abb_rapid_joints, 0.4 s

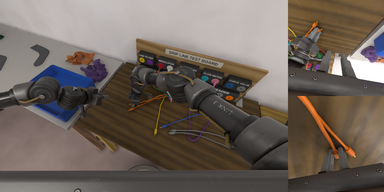R joints 72 -16 -118 36 -51 14 58, 567 73 15, 0 23 -97, -100 -2 0, 14. L joints 62 54 -83 124 -41 -42 104, 520 221 174, 58 -32 -75, 48 88 0, 28. Torso joints 858. Base. Head 0 54. Camera 123 0 724, 58 0 -81, 0 -100 0
T_ROB_R: MoveAbsJ [71.5,-15.6,-117.8,35.6,-51.0,14.1,58.5], vmax, fine, tool0;
T_ROB_R: g_MoveTo 13.9;
T_ROB_L: MoveAbsJ [61.6,54.4,-82.9,123.7,-41.1,-42.2,103.9], vmax, fine, tool0;
T_ROB_L: g_MoveTo 27.8;
Set_torso [858.4];
Set_base [0.0,0.0,0.0];
Set_head [-0.1,54.3];

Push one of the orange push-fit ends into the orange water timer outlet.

T_ROB_R: MoveAbsJ [72.1,-14.6,-117.0,37.6,-51.3,13.3,58.8], vmax, fine, tool0;
T_ROB_R: g_MoveTo 0.0;
